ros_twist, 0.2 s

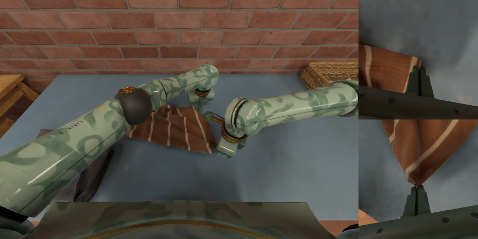R 323 -153 67, -1 -1 -100, 89 -46 0, 2. L 565 -93 14, 9 3 -100, 24 -97 0, 3. Base. Head 0 56. Camera 163 0 497, 56 0 -83, 0 -100 0

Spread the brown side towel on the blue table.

right_twist: {linear: {x: 0.000, y: 0.000, z: 0.000}, angular: {x: 0.00, y: 0.00, z: 0.00}}
right_gripper: {position: 0.000}
left_twist: {linear: {x: 0.003, y: 0.004, z: 0.000}, angular: {x: 0.00, y: 0.00, z: 0.00}}
left_gripper: {position: 0.000}
cmd_vel: {linear: {x: 0.000, y: 0.000}, angular: {z: 0.00}}
head: {pan: 0.00, tilt: 0.00}
